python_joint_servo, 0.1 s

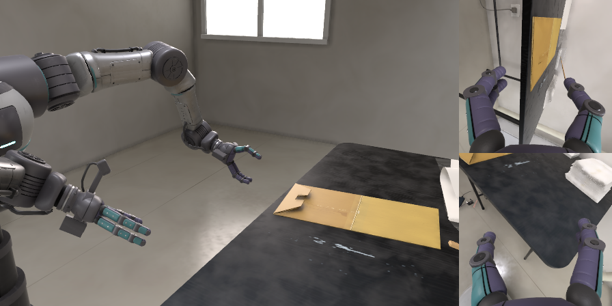R joints 98 7 61 124 15 67 0, 311 87 122, 68 54 -50, 72 -63 30, 83, tips 0 -50 96, 8 49 97, -8 49 97. L joints 115 68 -34 77 105 -70 25, 260 533 48, 93 6 -37, 37 2 93, 61, tips 0 37 96, 8 -36 97, -8 -36 97. Torso joints 260. Camera 694 -286 428, -49 80 -34, 85 52 0
right.servo_j([1.717, 0.120, 1.071, 2.160, 0.255, 1.176, -0.005])
right.gripper.move(0.083)
right.move_thumb(0.000, -0.050, 0.096)
right.move_index(0.008, 0.049, 0.097)
right.move_middle(-0.008, 0.049, 0.097)
left.servo_j([2.014, 1.186, -0.585, 1.351, 1.825, -1.226, 0.442])
left.gripper.move(0.061)
left.move_thumb(0.000, 0.037, 0.096)
left.move_index(0.008, -0.036, 0.097)
left.move_middle(-0.008, -0.036, 0.097)
torso.move(0.260)

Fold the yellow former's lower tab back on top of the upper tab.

finish()
